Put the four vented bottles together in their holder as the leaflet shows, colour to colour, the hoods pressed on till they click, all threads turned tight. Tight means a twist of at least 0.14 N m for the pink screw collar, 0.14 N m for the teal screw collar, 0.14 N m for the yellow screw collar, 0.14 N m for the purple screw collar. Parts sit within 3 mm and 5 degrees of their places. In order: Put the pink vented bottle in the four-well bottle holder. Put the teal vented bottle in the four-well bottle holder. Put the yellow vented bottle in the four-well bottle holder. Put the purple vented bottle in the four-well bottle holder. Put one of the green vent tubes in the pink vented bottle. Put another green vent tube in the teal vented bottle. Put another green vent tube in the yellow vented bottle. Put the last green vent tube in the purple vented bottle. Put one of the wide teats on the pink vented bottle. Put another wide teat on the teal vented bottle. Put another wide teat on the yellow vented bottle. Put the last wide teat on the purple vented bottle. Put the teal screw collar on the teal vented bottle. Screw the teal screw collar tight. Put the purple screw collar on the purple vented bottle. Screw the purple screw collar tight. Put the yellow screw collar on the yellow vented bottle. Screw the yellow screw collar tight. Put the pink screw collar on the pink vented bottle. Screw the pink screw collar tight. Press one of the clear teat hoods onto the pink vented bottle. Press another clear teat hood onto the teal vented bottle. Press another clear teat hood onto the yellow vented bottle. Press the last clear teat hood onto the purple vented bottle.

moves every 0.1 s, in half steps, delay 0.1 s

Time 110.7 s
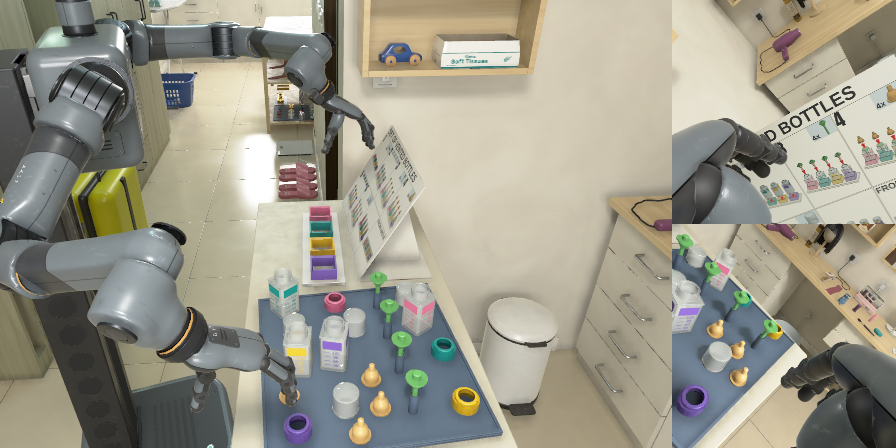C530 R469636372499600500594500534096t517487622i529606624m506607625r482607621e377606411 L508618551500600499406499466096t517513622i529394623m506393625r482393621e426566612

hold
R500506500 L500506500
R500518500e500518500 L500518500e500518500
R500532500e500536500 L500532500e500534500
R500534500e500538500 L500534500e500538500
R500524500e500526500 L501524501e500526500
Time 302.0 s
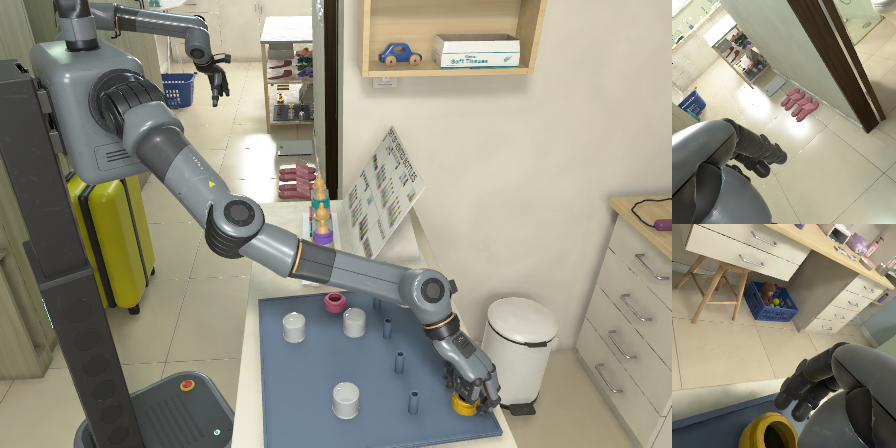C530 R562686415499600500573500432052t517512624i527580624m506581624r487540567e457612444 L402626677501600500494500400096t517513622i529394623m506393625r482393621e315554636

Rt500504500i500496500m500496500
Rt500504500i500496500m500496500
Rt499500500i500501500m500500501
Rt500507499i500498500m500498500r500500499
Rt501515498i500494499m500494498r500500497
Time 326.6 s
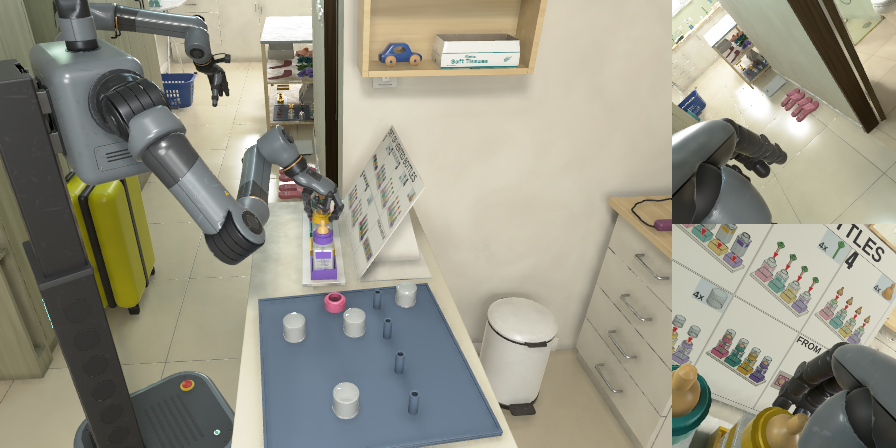C530 R492662542500600499598500481042t517517623i526576625m506574624r486542556e453626459 L402626677501600500494500400096t517513622i529394623m506393625r482393621e315554636

hold
R501504501499512501500
R501504501499524501500
R500504503500528500500
R501504501500528500500
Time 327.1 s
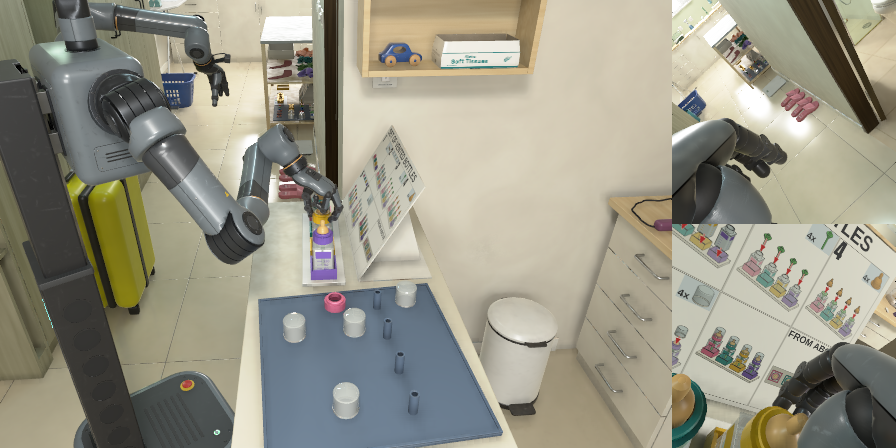C530 R492662542500600499595500469042t518517623i526576624m506574624r486543556e453628462 L402625677501600500494500400096t517513622i529394623m506393625r482393621e315554636

R500504503500528500500e508500528
R499504504499526501500e563448511
R500504500499518501500e566440500
R503504497
hold
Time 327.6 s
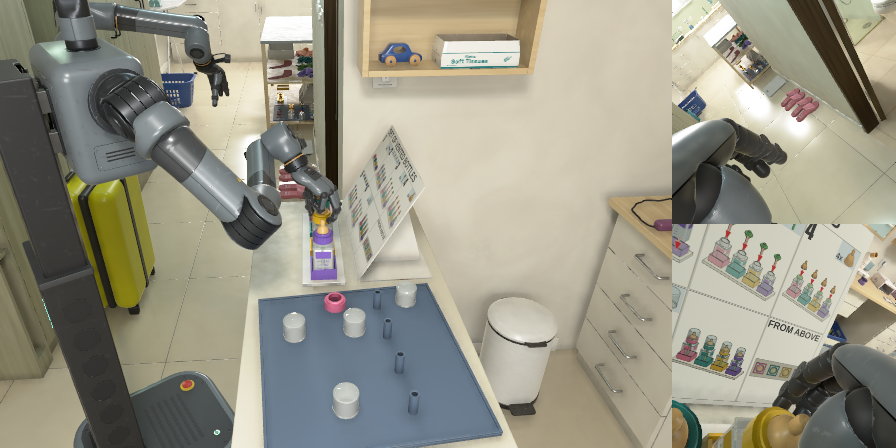C530 R492662542501600499587499451042t515517623i526576624m506575624r486543556e461622466 L402626677501600500494500400096t517513622i529394623m506393625r482393621e315554636

hold
R501502501t503512499i499494500m500495499
R501500501500500500500t500499500i500499500m500499500
Ri500501500m500501500
Rt501499500i500502500m500502500
Rt501499500i500503500m500502500
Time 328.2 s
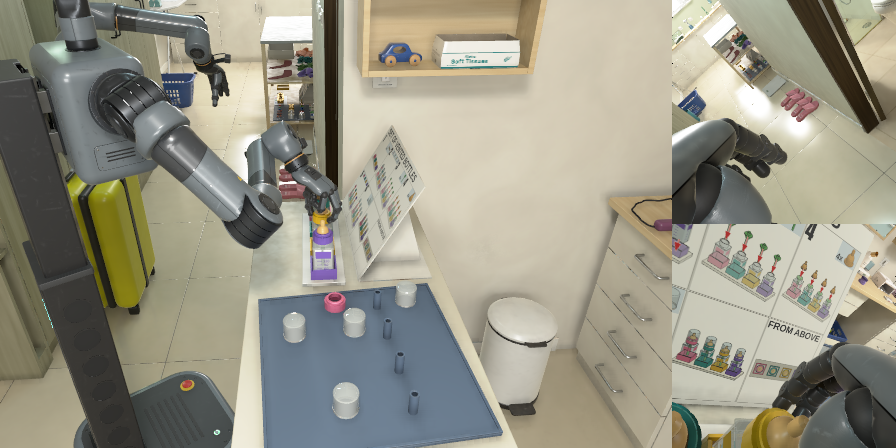C530 R492662542500600499587499451045t514515623i526577625m506575624r486543556e461621465 L402626677501600500494500400096t517513622i529394623m506393625r482393621e315554636

R500498500t501498500i500503500m500503500
R500482500500496500500t501492500i501508500m500508500r500499504e518480496
R501460499499492501500t501492500i501508500m500509500r500499505e534456489 L501500499
R506438494500486503500m500507500r500499505e537444484
R514422489499480504500r500499505e533442474
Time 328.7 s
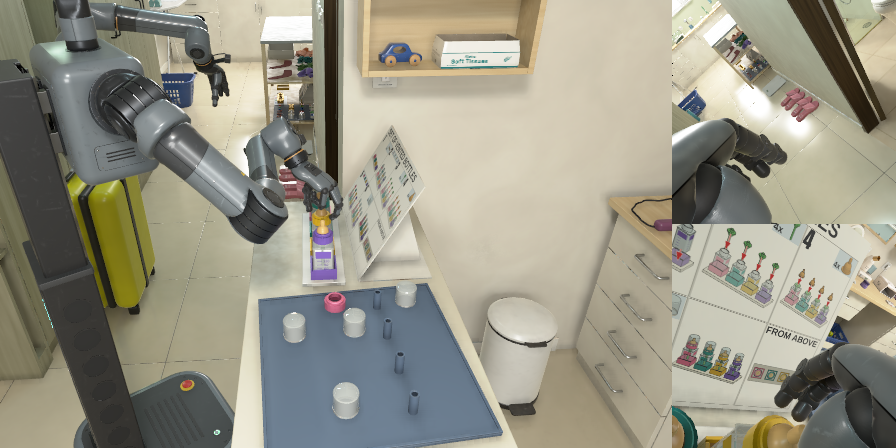C530 R492658542500600498588499453060t516508623i527585625m506584624r487542559e465617465 L402626677501600499495500400096t517513622i529394623m506393625r482393621e315554636

R536424474499478504500r500499505e523440458
R557440459500478506500r500499504
R568470443500476506500
R569502431500476506500t501500500r500500501
R558530422500478503500
